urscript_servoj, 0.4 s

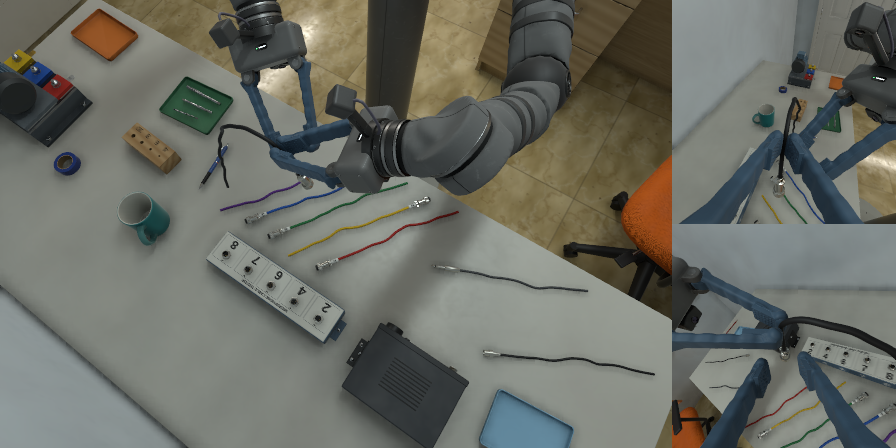R joints 89 50 -72 128 81 -84 101, 571 -104 363, 73 36 -58, 22 -93 -29, 36. L joints 74 4 -32 66 -122 109 94, 605 -106 402, -13 -86 -49, -98 20 -9, 4. Camera 869 40 897, -32 -11 -94, -18 98 -5
servoj([1.5527, 0.8733, -1.2517, 2.2380, 1.4086, -1.4654, 1.7635]) # right
rq_move(181) # right
servoj([1.2884, 0.0729, -0.5646, 1.1447, -2.1247, 1.9035, 1.6433]) # left
rq_move(246) # left

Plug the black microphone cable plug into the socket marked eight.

servoj([1.5383, 0.8650, -1.2558, 2.2326, 1.3826, -1.4575, 1.7632]) # right
servoj([1.2878, 0.0729, -0.5637, 1.1448, -2.1240, 1.9029, 1.6426]) # left
rq_move(255) # left
